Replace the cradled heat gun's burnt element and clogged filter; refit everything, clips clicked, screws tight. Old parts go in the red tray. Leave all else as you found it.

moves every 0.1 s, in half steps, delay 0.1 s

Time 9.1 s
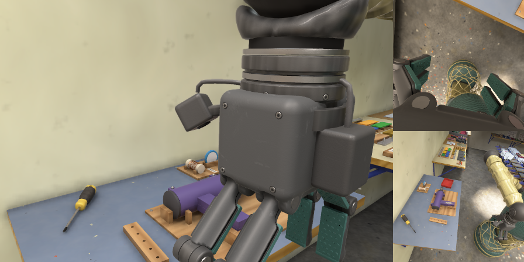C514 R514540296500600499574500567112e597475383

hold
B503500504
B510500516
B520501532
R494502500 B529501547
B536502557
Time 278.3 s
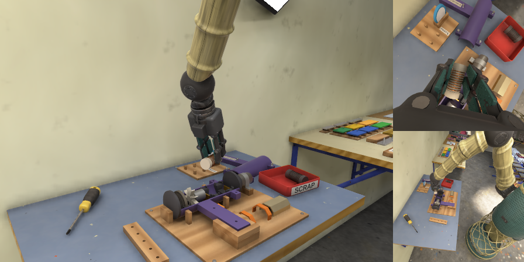C514 R514569452527591533576501435031e527425361

R517544447497542499500e459530485
R508548474497522499500e470528504
R501536491e481522511
R501522497e491514510
R500510500e495506504
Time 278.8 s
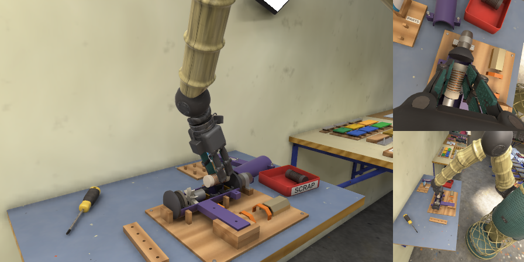C514 R516579445534591526562499422031e520431360

R500504500e496502501
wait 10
R500500500
hold
hold
R502500499502500499500
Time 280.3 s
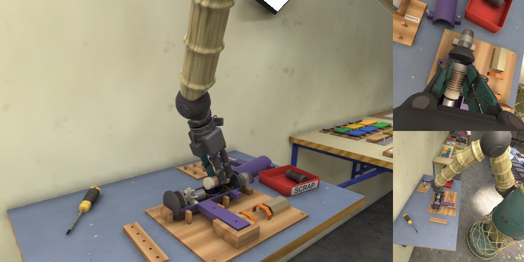C514 R516580445534591526562499422031e519432360

R502502499508500493500
R500504500514500485500
R497508499514500485500
R497510497509500488500
R502510499504500494500
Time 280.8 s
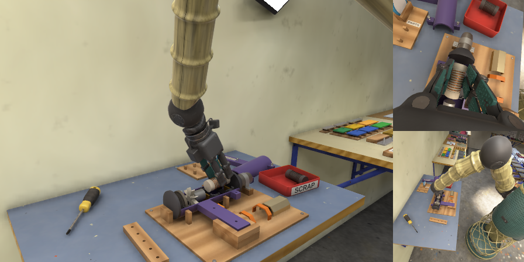C514 R516581445542584533562500422031e509440351

R502508499
R497504497
hold
R499502498498500505500
R502506499493500509500
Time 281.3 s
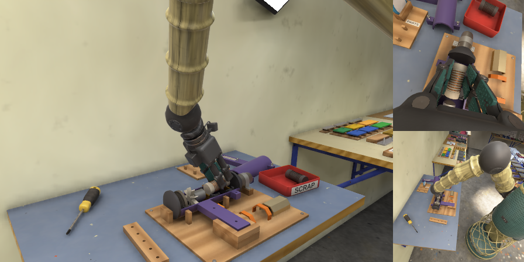C514 R516583445542584534562500422031e508441350

R504508501490500512500
R503508503491500512500
R503508503493500509500
R501508502494500508500
R500510500
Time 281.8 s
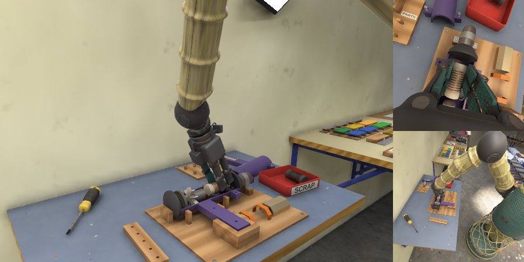C514 R517585445534590527562500422031e516436361

R502510499499500503500
R500510500
R500512500
hold
hold
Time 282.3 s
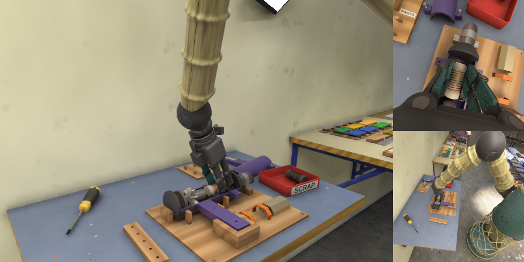C514 R517586445533590527562501422031e515436362

R502506499
R502502499500500500510e507496508
R502502499499500498505e507498508
Re502500506
R500498500
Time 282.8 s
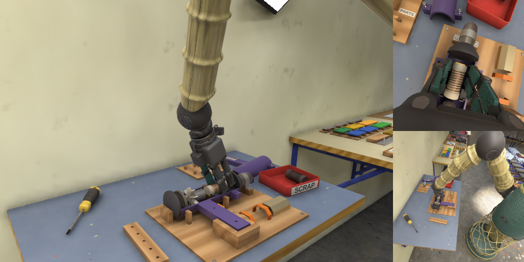C514 R517586445533590527562500422036e516436363

hold
hold
hold
R500494500
R500486500
R500476500
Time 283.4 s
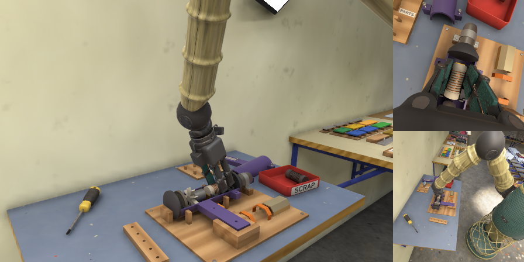C514 R517585446533590527562500422036e517435362

R497466497499500503506
R481460483493500509500
R463460469486500515513
R443470453481500524500
R425482440477500530511
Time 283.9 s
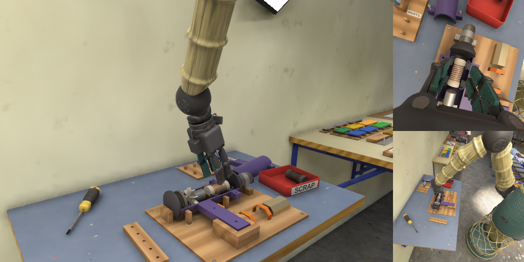C514 R511576441526594521562500422054e530424364

R421486439475500532500
R427488443477500530504
R446490456481500524500
R464494470486498515500
R479496484493500509500
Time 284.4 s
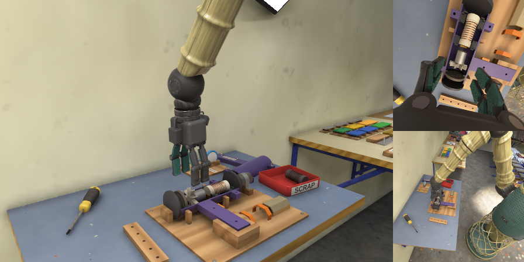C514 R494573427502600502562500422068e546419377

hold
R499500498
hold
hold
hold
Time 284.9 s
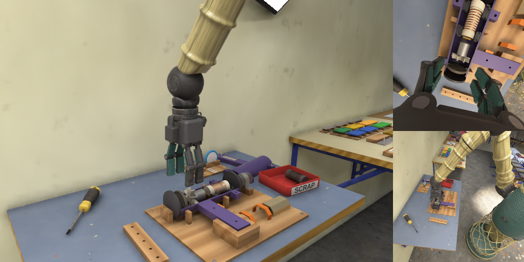C514 R492573426500600500562500422068e547419378

hold
R499514498
R499530498e490516520
R499548498e482526528
R500556500500498500500e473532527
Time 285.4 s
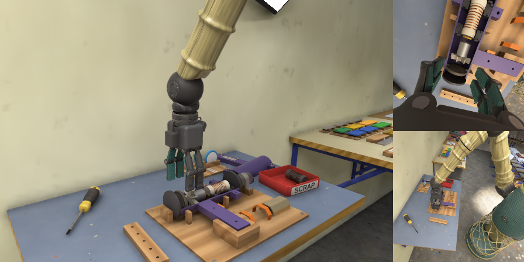C514 R492579426500600500562500422068e544422381

R502546499
R499528498500500500500
R501516497
R499510498
hold
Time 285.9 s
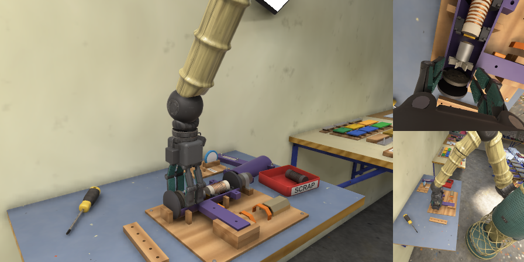C514 R492587426500600500562500422068e540426384

R500502500
R500500500500500500460
R500500500500500500460
R499500498500500500460
R501500497500500500490
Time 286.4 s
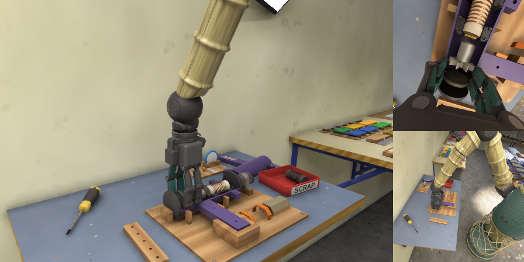C514 R492587426500600500562500422058e540426385

R501500497500500500490
R501500497500500500490
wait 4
R501498497
R501494497
R501490497
R499488498
R499488498
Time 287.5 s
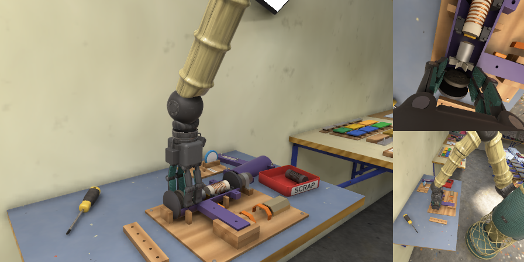C514 R492586426500600500562500422058e541426384

R500488500
R500488500
R500486500
R499484498
R499480498
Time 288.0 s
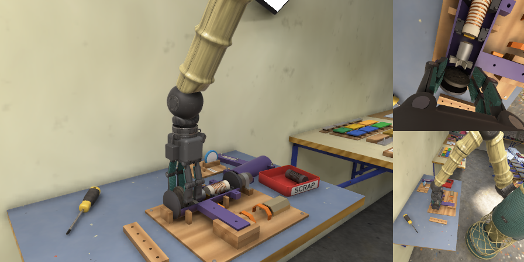C514 R492583426500600500562500422058e542424382

R501472497
R502460499
R505446502
R513436508501500497500
R535446521504502492500e526472472
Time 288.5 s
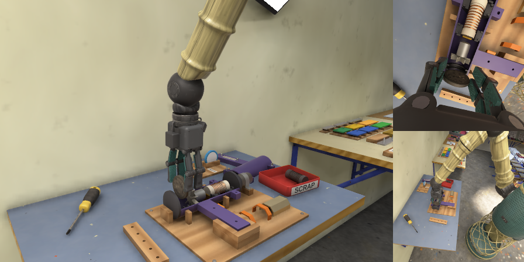C514 R493573426500600500562500422058e548417377

R559466534508504487500e512482474
R576486547511504483500e496492476
R585496552512504481500
R591500552512506481500
R592500554512506481500
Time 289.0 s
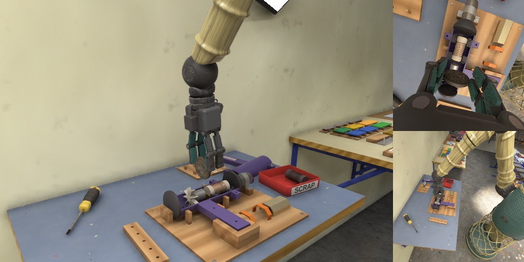C514 R511566437512599508560499420058e548415372

R592500554514504480500
R590502555514504480500
R589500553514504480500e466518493
R590500555512506481500
R592500554512506481500
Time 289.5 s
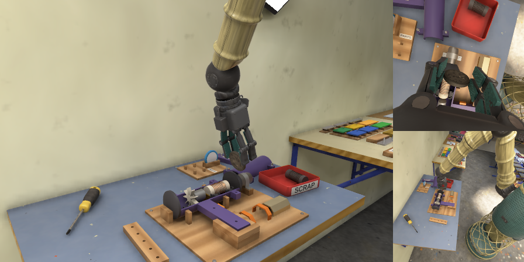C514 R535566452529594518556498417058e541419370

R592500554514504480500
R589500553514504480500
R589498553514504480500e455538512
R590500555514506480500
R587504554512506481500
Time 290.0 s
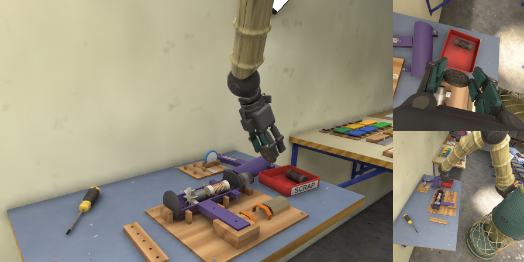C514 R559566466545585526551499414058e531427373

R565522540510504486500
R543540525507500491500
R523544511504500494500
R505536502
R499520498
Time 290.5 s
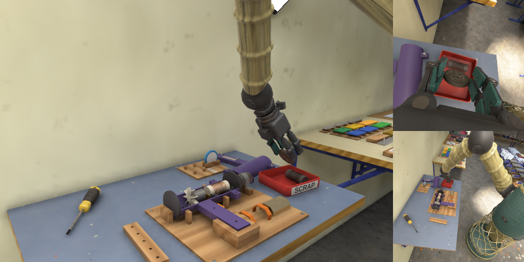C514 R572574474553579530549500413058e521439379

R499508498
R499502498
hold
hold
hold
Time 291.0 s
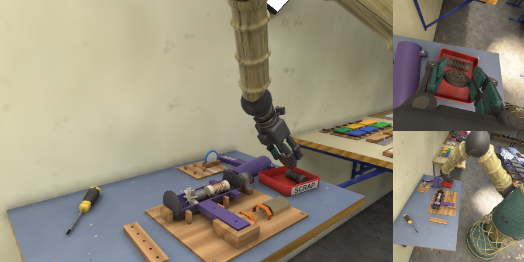C514 R572576474553579530549500413058e521440380

R501510497
R501524497
R499540498
R500548500e481536519
R500542500e485532518
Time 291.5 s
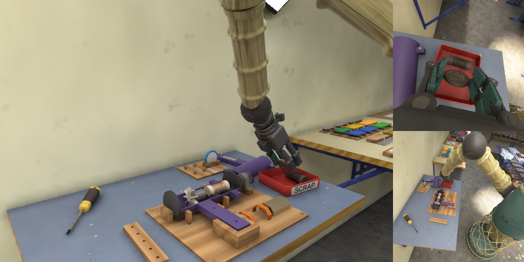C514 R572584474554579530549500413058e517446383

R499530498e490522514
R499514498e496510508
Re499504503
hold
hold
R500500500
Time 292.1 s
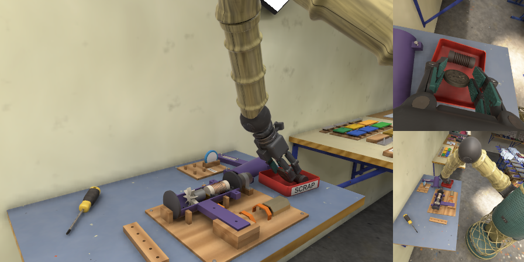C514 R572588474553579530549500413058e516449384

R500504500
R499508498502500499500
R499508498
R499508498
R500508500
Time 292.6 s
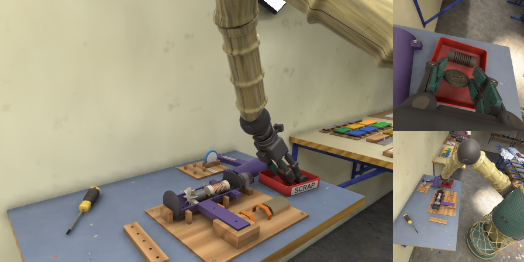C514 R572589474554579531549500413058e514451384

R500500500
hold
hold
hold
hold
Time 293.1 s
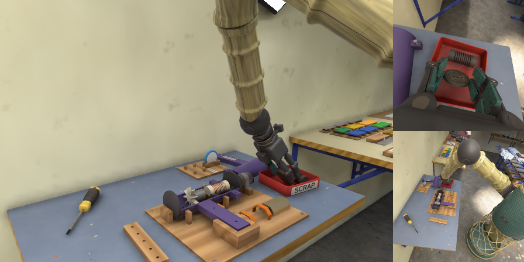C514 R572589474554579531549501413058e514451384

hold
R502500499500500500510
hold
hold
R497500497
R494502496
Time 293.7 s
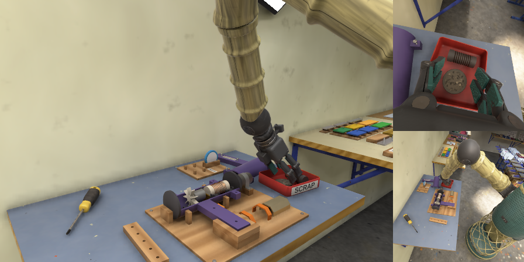C514 R572590474554579531549500413068e514451384

R492506494500500500490
R492506494
R492508496
R494508496
R494508496
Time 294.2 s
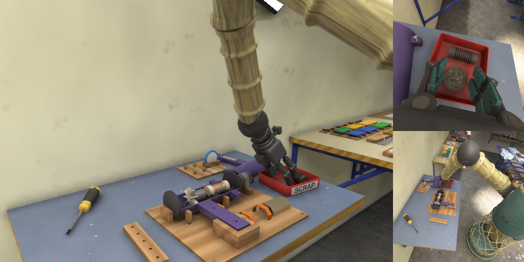C514 R570592473554579531549500413058e512453384

R494506496
R495508498
R495508498
R497506499
hold
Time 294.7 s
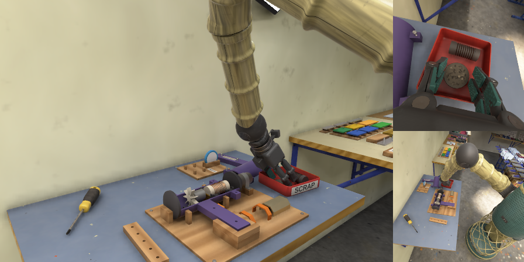C514 R569594472554579531549500413058e511455384

hold
R499498498500500500505
hold
hold
hold
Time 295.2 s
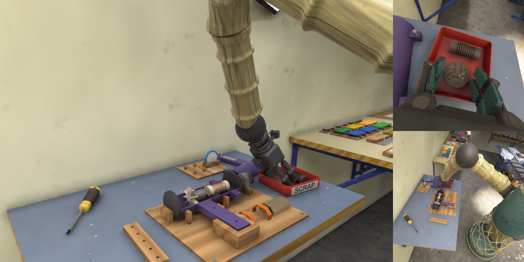C514 R569594472554579531549500413063e511455384

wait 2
R500494500
R500486500
R499476498
R499464498
R500442500
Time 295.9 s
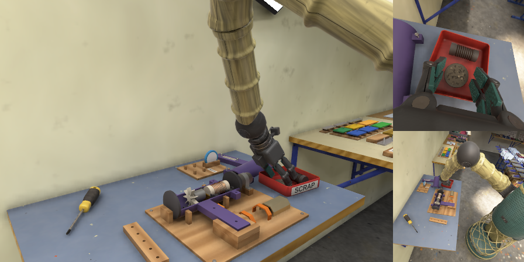C514 R568589472554579531549500413063e513451382

R499426503498496501500
R485428512494486502500e552430484
R469440522491474505505
R448464540486456509500
R432486554481442513500
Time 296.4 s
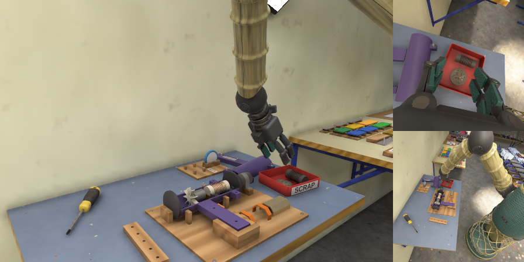C514 R562573477544583535565497424068e527434380

R425496559478436514500
R424500559478434516500
R420500561478432514500e648480598
R418500561476430511500e636504600
R418502561475428507500e611526596
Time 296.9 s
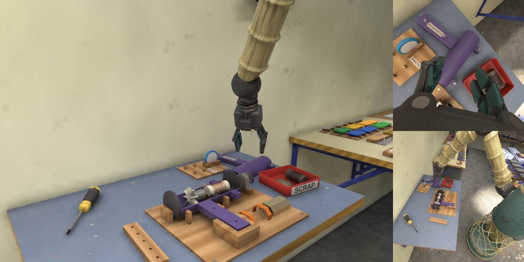C514 R541573493512594532597496477068e562426403

R420504561474428503500e589546595
R417504559471430497500
R419502559473430495500
R425502559475434496500
R433502551477440495500
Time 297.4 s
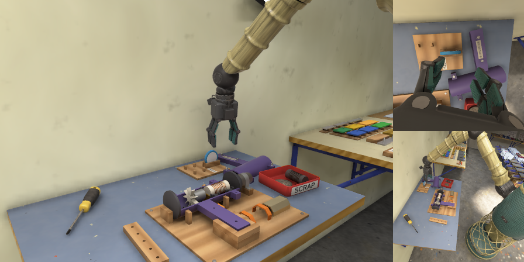C514 R519574509500600510591496541068e581444428

R448500538482452496500
R464498524489468498500
R482496509496484499500
hold
R498496494501500502500
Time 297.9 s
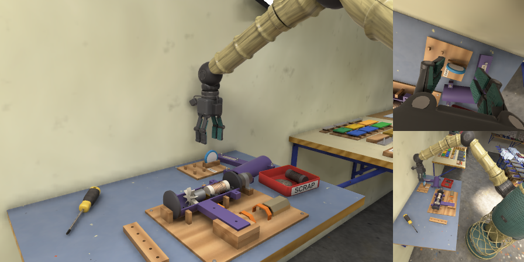C514 R511574516501600499577500564068e580456436

hold
hold
hold
hold
hold
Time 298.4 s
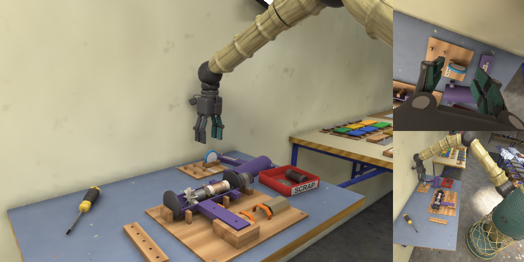C514 R511573515500600500577500564068e580457436

hold
hold
R499508496502502499500
R501524496502504499500
R501548497
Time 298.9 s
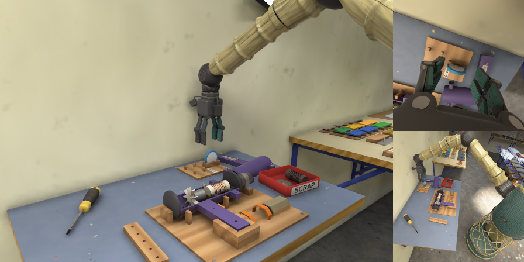C514 R511576515500600500578500562068e579457437

R502560499500504500500
R504552501
R503532501
R499514498
R498506494
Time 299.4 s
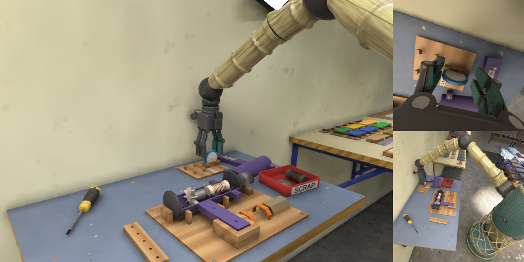C514 R512588516500600500579500561068e577463439

R498502494
R499500496
hold
R501500497500500500486
hold
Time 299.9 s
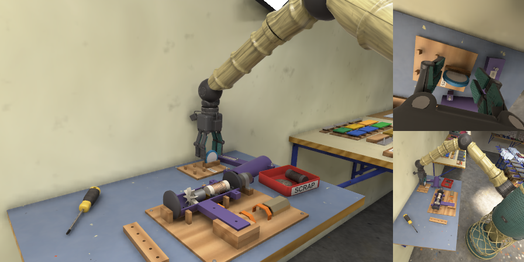C514 R511588515501600500579500561064e576463439

hold
hold
R500502500
R500502500502500499495
hold
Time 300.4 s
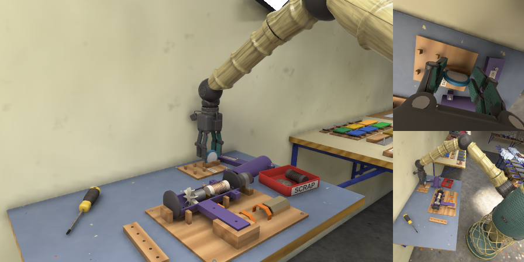C514 R512588515501600500579500561058e576463439

hold
R500498500
R500494500e511500502
R499486498e513496502
R501478497e509490497
R499470498e506486494
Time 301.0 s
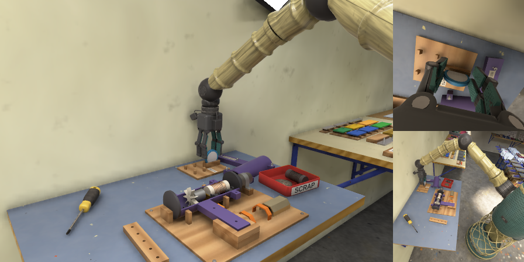C514 R512587516501600500579499561058e578462439

R499460496e507482491
R498440494e510470486
R499424490500502500500e512460481
R495426474500512500500e507450472
R491444452500524500500e497446463
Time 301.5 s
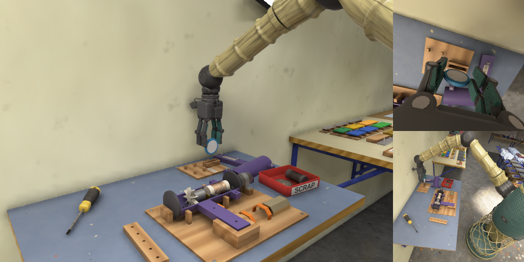C514 R511572514500600500580500560058e581453435

R483466428500536500500
R478486408498544501500
R476494398498548501500
R477498396500550500500
R478498397500550500500
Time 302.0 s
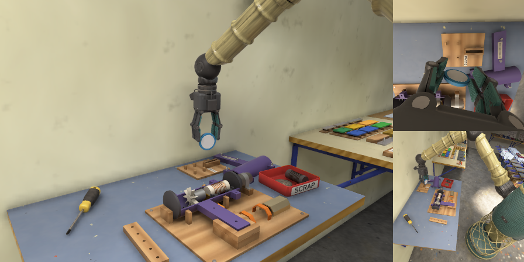C514 R506567493500600501597500526058e573437419

R478498397498550501500
R476498398498550501500e457456433
R478500397498550501500
R478500397498550501500
R476498398498550501500
